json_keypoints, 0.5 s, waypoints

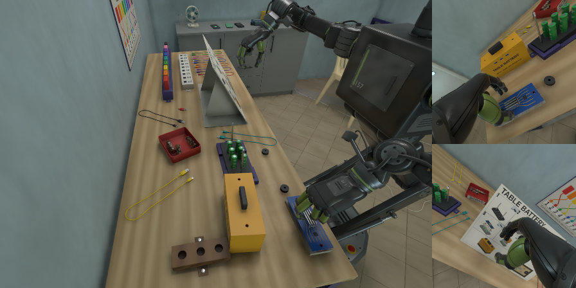R 380 -322 227, 0 2 -100, 100 -1 0, 36, tips 15 21 124, 23 72 125, 7 72 125, -10 40 66, -21 40 59. L 376 260 72, 1 0 -100, -100 0 -1, 46, tips 15 -17 125, 24 -78 126, 6 -78 126, -9 -40 66, -21 -39 60. Base. Camera 671 503 566, -13 -73 -67, -98 18 0
{"right": {"points": [380.8, -324.6, 346.6, 352.4, -322.2, 226.7, 408.4, -322.7, 226.5], "thumb": [15.0, 21.3, 124.1], "index": [23.4, 72.3, 125.1], "middle": [6.7, 72.2, 125.1], "ring": [-9.8, 40.1, 65.9], "little": [-21.0, 39.5, 59.4]}, "left": {"points": [374.5, 260.7, 191.7, 342.5, 260.2, 71.4, 408.5, 260.1, 72.0], "thumb": [14.9, -16.7, 125.0], "index": [23.6, -77.7, 125.7], "middle": [6.0, -77.7, 125.7], "ring": [-9.5, -40.2, 65.6], "little": [-20.9, -38.7, 59.5]}, "base": [0.0, 0.0, 0.000]}

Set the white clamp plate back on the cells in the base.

{"right": {"points": [380.8, -324.6, 346.6, 352.2, -322.1, 226.7, 408.5, -322.6, 226.5], "thumb": [15.2, 21.3, 124.1], "middle": [6.9, 71.7, 124.7], "ring": [-9.9, 40.1, 65.6], "little": [-20.7, 39.5, 59.5]}, "left": {"points": [374.5, 260.6, 178.8, 328.5, 259.9, 58.4, 422.0, 259.6, 59.1], "thumb": [14.9, -2.6, 124.7], "index": [23.6, -91.4, 125.4], "middle": [6.0, -91.1, 125.4], "ring": [-9.5, -40.3, 65.6], "little": [-20.6, -38.7, 59.6]}}
